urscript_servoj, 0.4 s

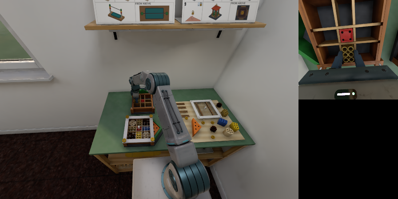R joints -11 59 14 68 -15 54 -62, 676 210 75, 1 0 -100, -100 2 -1, 32. Torso joints 559. Base. Camera 4 144 772, 69 -5 -72, -7 -100 0
servoj([-0.1983, 1.0348, 0.2435, 1.1858, -0.2601, 0.9367, -1.0735])
rq_move(181)
set_torso([0.559])
set_base([0.000, 0.000, 0.0000])

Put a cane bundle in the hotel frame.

servoj([-0.1966, 1.0351, 0.2433, 1.1869, -0.2604, 0.9354, -1.0748])
rq_move(146)
